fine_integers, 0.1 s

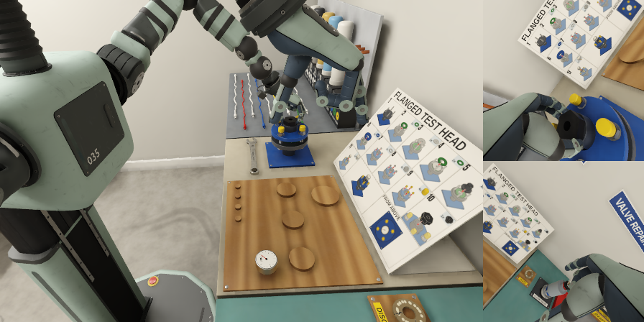R 508 -103 427, -1 0 -100, 100 1 -1, 61, tips 13 -11 103, 13 89 104, 5 37 62, -9 34 56. L 499 439 137, 0 0 -100, -100 -4 0, 38, tips 12 -15 104, 20 -65 105, 5 -66 105, -8 -35 48. Base. Camera 464 -390 573, -14 79 -59, 99 13 -6
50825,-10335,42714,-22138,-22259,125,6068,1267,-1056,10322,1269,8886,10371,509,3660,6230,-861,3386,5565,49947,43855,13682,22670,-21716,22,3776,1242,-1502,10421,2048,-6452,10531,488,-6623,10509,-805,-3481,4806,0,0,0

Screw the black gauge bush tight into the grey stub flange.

50850,-10385,42695,-22134,-22249,117,6060,1273,-1056,10331,1277,8803,10424,498,3666,6229,-829,3355,5586,49960,43911,13668,16850,-26469,20,2319,1409,-3993,9732,1878,-5038,10241,482,-5297,10203,-905,-3581,4706,-5,-5,1
